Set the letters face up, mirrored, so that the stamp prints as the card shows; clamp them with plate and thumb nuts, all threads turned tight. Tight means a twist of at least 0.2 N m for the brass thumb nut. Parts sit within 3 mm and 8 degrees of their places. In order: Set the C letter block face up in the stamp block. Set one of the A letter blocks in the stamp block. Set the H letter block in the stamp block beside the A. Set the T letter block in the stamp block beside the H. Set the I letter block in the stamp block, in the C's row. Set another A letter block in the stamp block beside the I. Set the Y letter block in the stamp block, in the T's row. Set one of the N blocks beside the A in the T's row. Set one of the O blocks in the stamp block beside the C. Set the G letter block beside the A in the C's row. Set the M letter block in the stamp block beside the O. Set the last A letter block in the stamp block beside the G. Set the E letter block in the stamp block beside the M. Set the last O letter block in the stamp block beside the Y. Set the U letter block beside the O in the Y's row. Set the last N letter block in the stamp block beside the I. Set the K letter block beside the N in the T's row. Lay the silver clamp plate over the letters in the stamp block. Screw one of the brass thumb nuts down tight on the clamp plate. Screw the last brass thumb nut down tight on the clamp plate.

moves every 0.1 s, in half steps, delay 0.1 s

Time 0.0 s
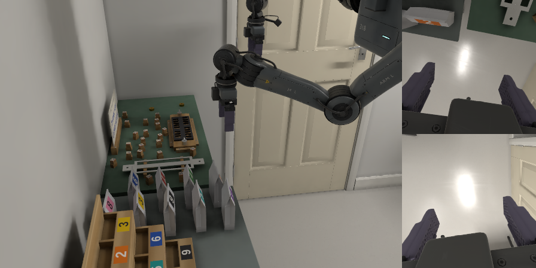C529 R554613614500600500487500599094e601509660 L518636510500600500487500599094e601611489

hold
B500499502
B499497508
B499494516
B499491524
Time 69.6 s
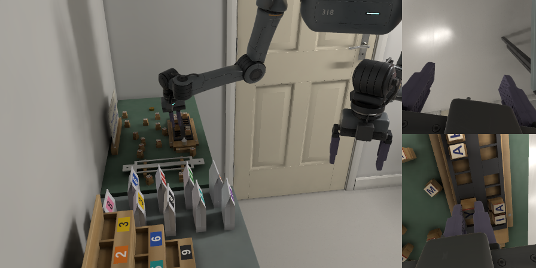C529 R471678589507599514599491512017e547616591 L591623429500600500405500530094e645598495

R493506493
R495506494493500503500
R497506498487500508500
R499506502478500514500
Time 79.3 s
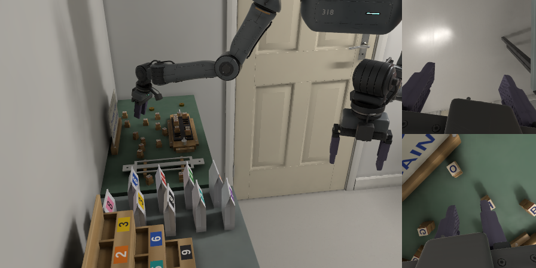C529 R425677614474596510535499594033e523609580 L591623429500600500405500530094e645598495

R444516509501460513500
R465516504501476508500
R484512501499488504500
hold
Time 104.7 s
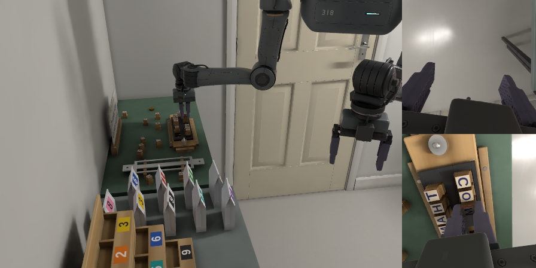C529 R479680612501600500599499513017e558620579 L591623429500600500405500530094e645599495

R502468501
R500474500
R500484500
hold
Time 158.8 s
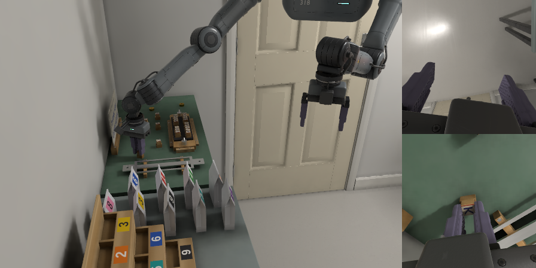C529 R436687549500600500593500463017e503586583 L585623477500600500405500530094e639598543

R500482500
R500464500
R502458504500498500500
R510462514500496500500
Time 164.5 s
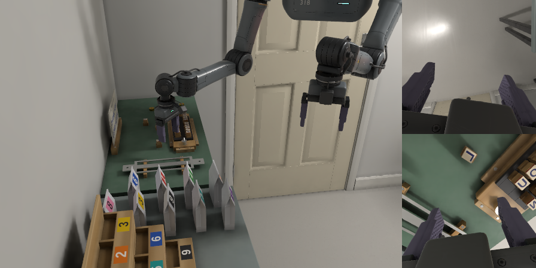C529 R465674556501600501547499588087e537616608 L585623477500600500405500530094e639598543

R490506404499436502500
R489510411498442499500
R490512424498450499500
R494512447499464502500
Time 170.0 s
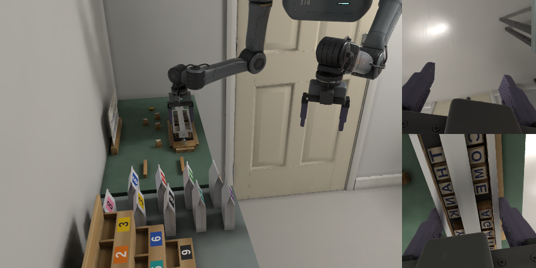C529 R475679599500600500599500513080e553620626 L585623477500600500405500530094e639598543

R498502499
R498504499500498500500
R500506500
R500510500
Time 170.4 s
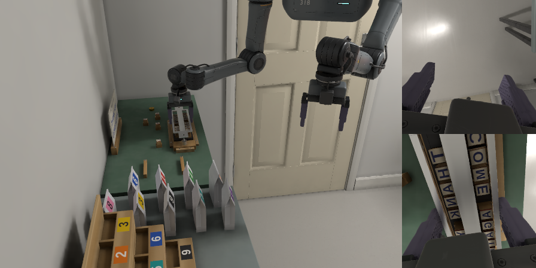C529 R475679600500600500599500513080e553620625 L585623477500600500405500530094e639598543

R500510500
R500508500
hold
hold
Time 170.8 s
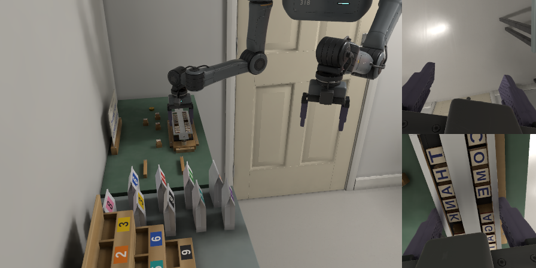C529 R475681599500600500599500513080e554620623 L585623477500600500405500530094e639598543

hold
R499508502
R499514502
R500514500
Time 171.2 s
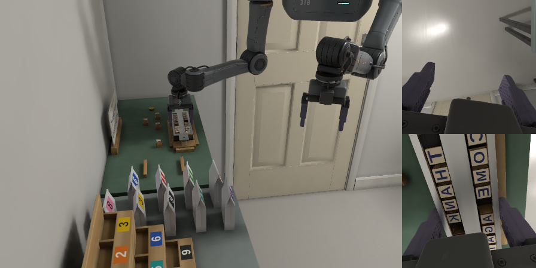C529 R475682599500600500599500513080e554620621 L585623477500600500405500530094e639598543

R500510500499500502513
hold
hold
R499500502
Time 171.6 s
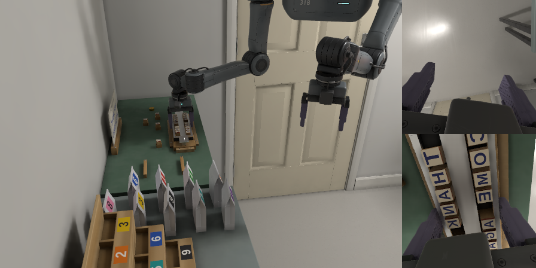C529 R475685599500600499599500513085e556620618 L585623477500600500405500530094e639598543

hold
hold
R500480500
R499460502
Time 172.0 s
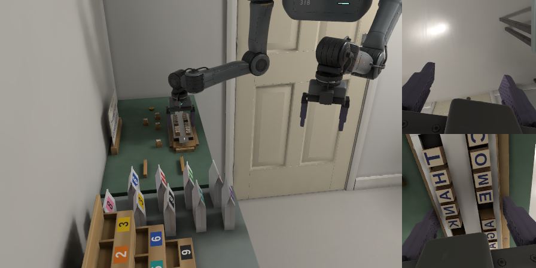C529 R475684599500600499599500513093e556620618 L585623477500600500405500530094e639598543

R494456508502494501500
R491466516500486500500
R476478537500468500500
R456490562501448498460
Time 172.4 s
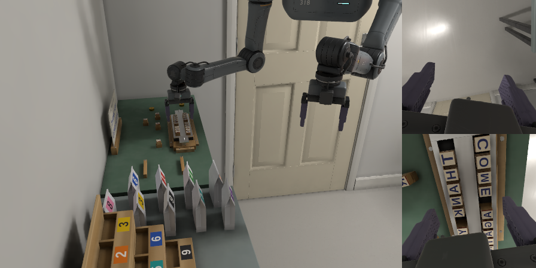C529 R473676602499600500598501522093e552620628 L585623477500600500405500530094e639598543

R443496580501434498460
R440502587500428500460
R439506592500426500500
R439508592500424500461
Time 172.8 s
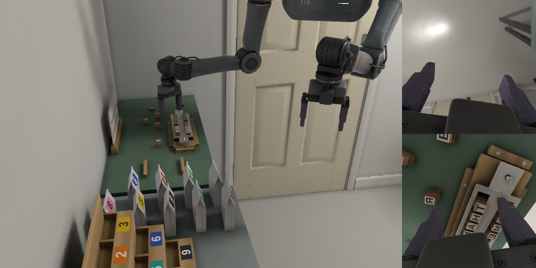C529 R461676620500600500575500566072e548619626 L585623477500600500405500530094e639598543

R438508591500424500500
R438510591500424503500
R439512592500426503500
R441514590502426501500
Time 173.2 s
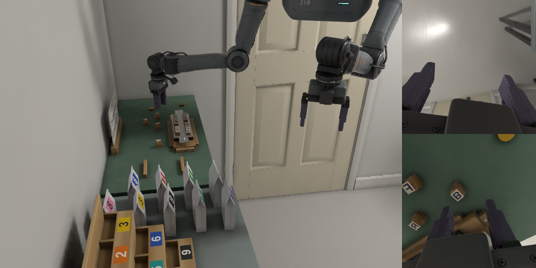C529 R449677638500600500533500594047e537617625 L585623477500600500405500530094e639598543

R442516584502430501500
R449516574500438500500
R463518555500454500500
R476516534500472503500
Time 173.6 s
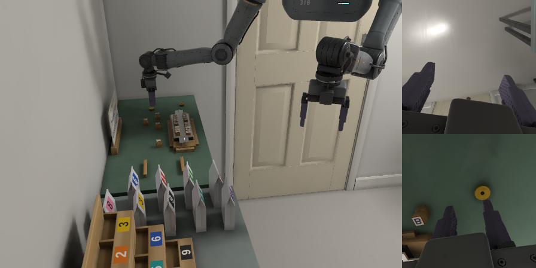C529 R436682658501600500477500597040e522612632 L585623477500600500405500530094e639598543

R490510515500486503500
R499504504
hold
hold
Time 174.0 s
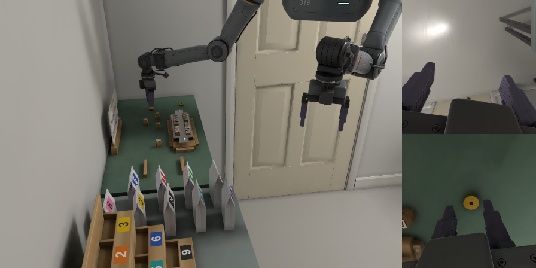C529 R433683661500600500467500595040e518609635 L585623477500600500405500530094e639598543

R500514503
R502528504
R502530504
R500528503
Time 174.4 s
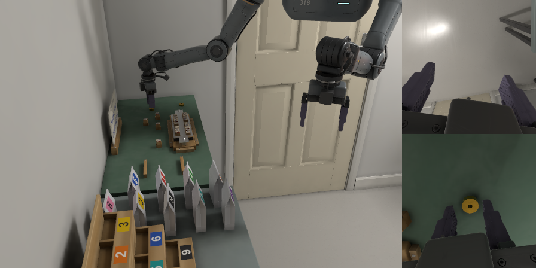C529 R434687661500600500468500595040e518609636 L585623477500600500405500530094e639598543

R499524502
R500518500500500500476
hold
hold
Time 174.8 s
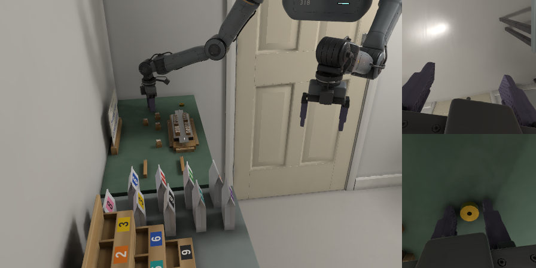C529 R434692661500600500468500595040e516608637 L585623477500600500405500530094e639598543

R500500500
hold
hold
R500498500
R500480500
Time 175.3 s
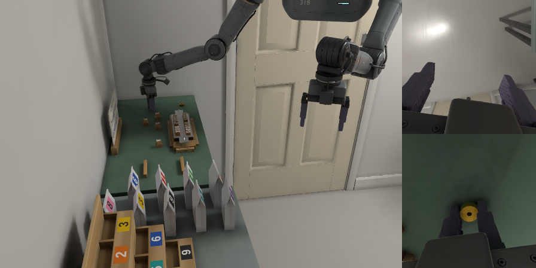C529 R434692661500600500468500595025e516608637 L585623477500600500405500530094e639598543

R500462500
R504456498500494500500
R509460494501482498500
R519468484501452498500
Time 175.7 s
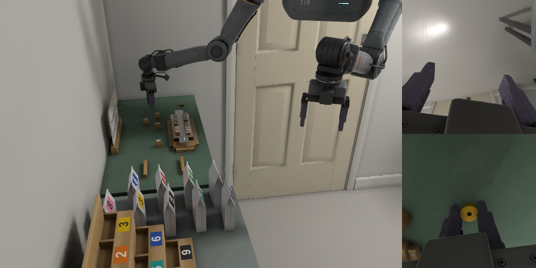C529 R434685661499600500466500594025e519609636 L585623477500600500405500530094e639598543

R530472475498424499500
R542476469498404499500
R546478466500392500500
R547480465500388500500
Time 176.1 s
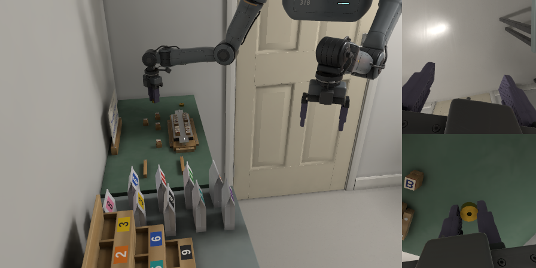C529 R440679656500600500423500564025e527613634 L585623477500600500405500530094e639598543

R547480462498388499500
R546482464498388499500
R546484464498388499500
R546486464500388500500
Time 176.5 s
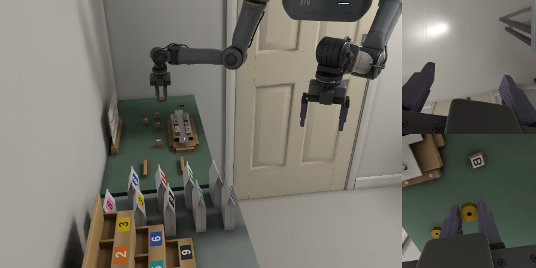C529 R451674648500600500401500483025e535617628 L585623477500600500405500530094e639598543

R547488462500388500500
R547490465500388497500e518502444
R546492464500390497500e527502445
R543494464500396500500e534502456
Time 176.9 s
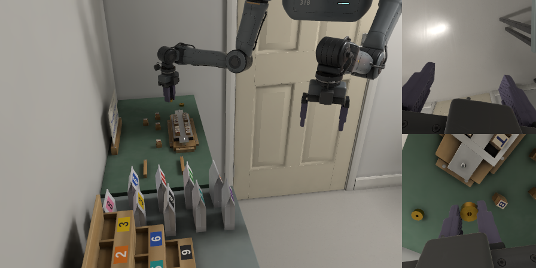C529 R461671641500600500448500414025e539618618 L585623477500600500405500530094e639598543

R539498469500406500500e534502466
R528502478500430500500e527502480
R518506486498454499500e516502492
R507506493498476499500e507500497
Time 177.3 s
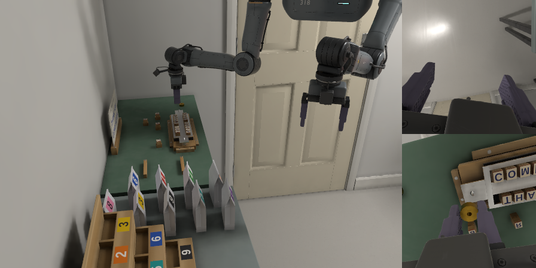C529 R469670634500600500509500400025e546618610 L585623477500600500405500530094e639598543

R502502497
R500500500
hold
R500502500
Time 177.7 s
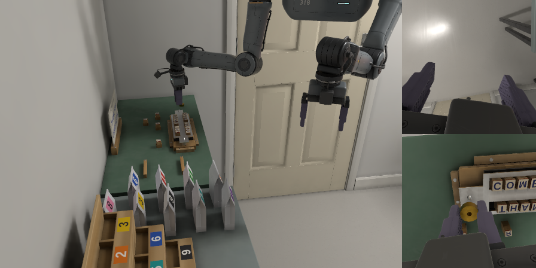C529 R471671633500600500524500403025e547618610 L585623477500600500405500530094e639598543

R500512500
R501526498
R500530500
R500526500
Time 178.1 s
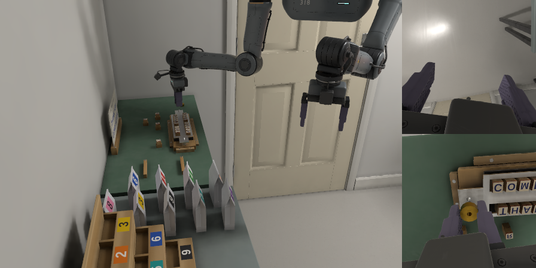C529 R471674633500600500524500403025e549619613 L585623477500600500405500530094e639598543

R498522499
R500518500
hold
R500506500
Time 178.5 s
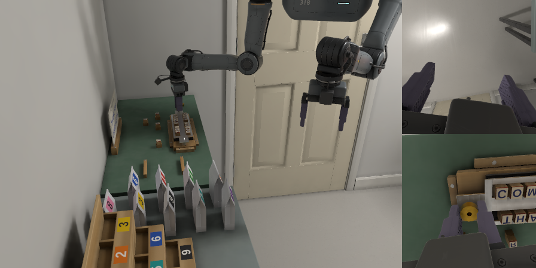C529 R471679633500600500524499403025e550619620 L585623477500600500405500530094e639598543

hold
hold
R499502502
R499506502502508501500
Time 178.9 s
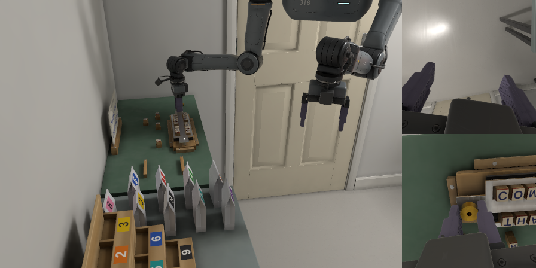C529 R471680633500600499524499403025e550620621 L585623477500600500405500530094e639598543

R500504500502544501500
R500502500500584500500
R499502502500608500500
R499502502500616500500
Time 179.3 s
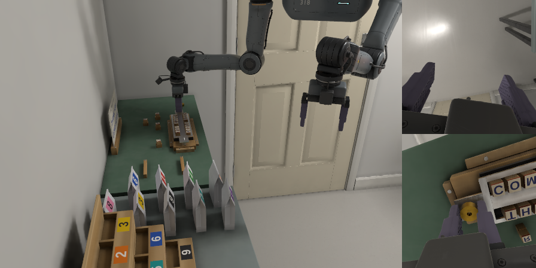C529 R471680633500600500492500400025e553620622 L585623477500600500405500530094e639598543

R499502502500618500500
R499502502500620500500
R499502502500620500500
R499502502500620500500
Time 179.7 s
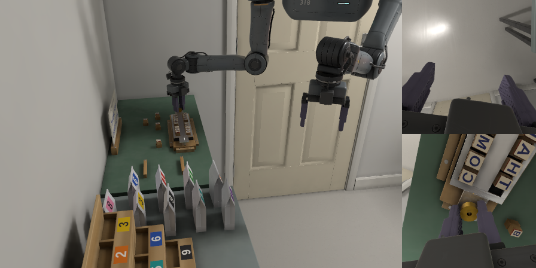C529 R471680633500600500418500443025e558620622 L585623477500600500405500530094e639598543

R499502502500620500500
R499502502500618500500
R499502502500618500500
R499502502500620500500
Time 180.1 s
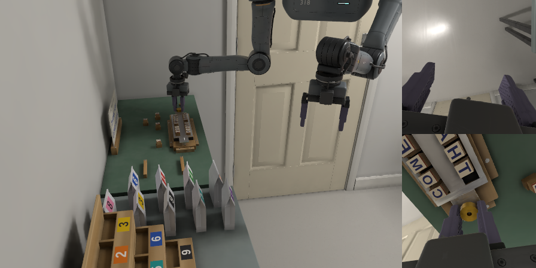C529 R471681633500600500402500517025e560620622 L585623477500600500405500530094e639598543

R499502502500620500500
R499502502500620500500
R499502502500620500500
R499502502500618500500
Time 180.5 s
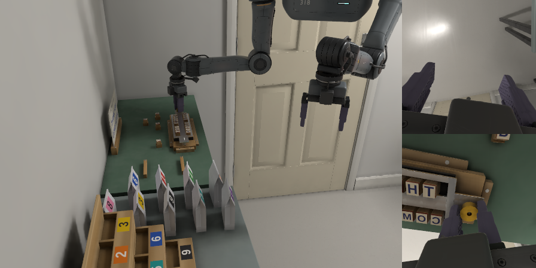C529 R471681633500600500462500593025e560620624 L585623477500600500405500530094e639598543

R500502500500618500500
R500502500500620500500
R500502500500620500500
R500502500500618500500
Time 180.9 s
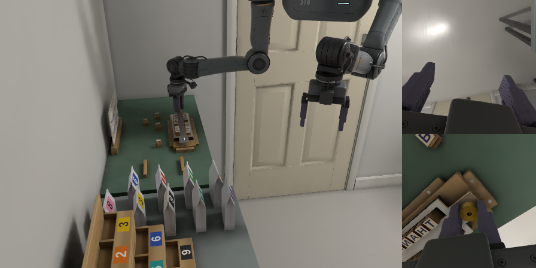C529 R471681633500600500549500587025e558620625 L585623477500600500405500530094e639598543

R500502500500618500500
R500502500500618500500
R500502500500618500500
R500502500500618500500
